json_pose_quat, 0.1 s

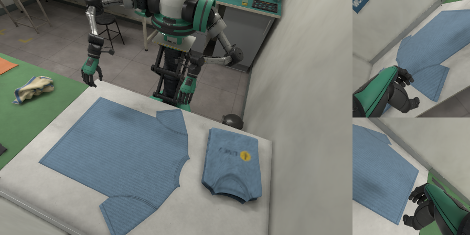R 590 -225 178, -1 0 -100, 100 0 -1, 42, tips 15 18 124, 21 75 126, 4 75 125, -12 76 122, -27 78 109. L 463 261 148, 0 0 -100, -100 0 0, 42, tips 15 -18 124, 21 -75 125, 4 -75 125, -12 -76 122, -27 -78 109. Base. Camera 1102 418 856, -56 -16 -81, -37 92 7
{"right": {"position": [0.590, -0.225, 0.178], "rotation": [0.003, -0.706, -0.708, 0.006], "gripper": 0.042, "thumb": [0.015, 0.018, 0.124], "index": [0.021, 0.075, 0.126], "middle": [0.004, 0.075, 0.125], "ring": [-0.012, 0.076, 0.122], "little": [-0.027, 0.078, 0.109]}, "left": {"position": [0.463, 0.261, 0.148], "rotation": [0.002, 0.707, -0.707, 0.000], "gripper": 0.042, "thumb": [0.015, -0.018, 0.124], "index": [0.021, -0.075, 0.125], "middle": [0.004, -0.075, 0.125], "ring": [-0.012, -0.076, 0.122], "little": [-0.027, -0.078, 0.109]}, "base": [0.000, 0.000, 0.000]}

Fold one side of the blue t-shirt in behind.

{"right": {"position": [0.597, -0.244, 0.143], "rotation": [0.001, -0.707, -0.708, 0.004], "index": [0.021, 0.075, 0.125], "little": [-0.027, 0.078, 0.110]}, "left": {"position": [0.468, 0.253, 0.122], "rotation": [0.001, 0.707, -0.707, 0.001], "ring": [-0.012, -0.075, 0.122], "little": [-0.027, -0.078, 0.110]}}
